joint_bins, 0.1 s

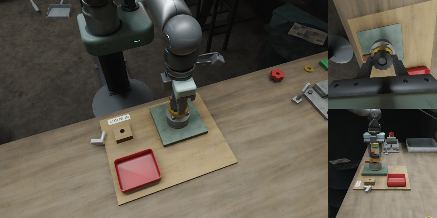R joints -15 38 -6 75 4 67 105, 637 120 109, 0 0 -100, 99 -11 0, 47. Torso joints 451. Camera 995 -40 622, -56 18 -81, 33 94 -2

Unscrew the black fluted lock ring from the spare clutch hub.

133 128 137 128 122 128 89 85 128
